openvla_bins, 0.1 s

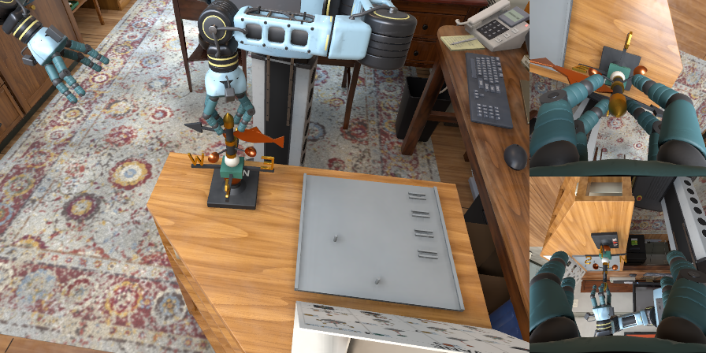R -423 -236 888, 63 57 52, 13 -74 65, 112, tips 19 -66 131, 19 66 131, -19 66 131, -19 -66 131. L -79 -119 829, 2 76 66, -98 14 -13, 31, tips 19 24 131, 19 -24 131, -19 -17 133, -19 17 132. Base. Camera 1584, 1 -66 -75

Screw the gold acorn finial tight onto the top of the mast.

128 128 128 128 128 128 255 128 128 128 128 128 128 128 128 128 128 128 128 128 128 128 128 129 129 71 128 128 128 128 128 128 128 128 128 128 128 128 128 128 128
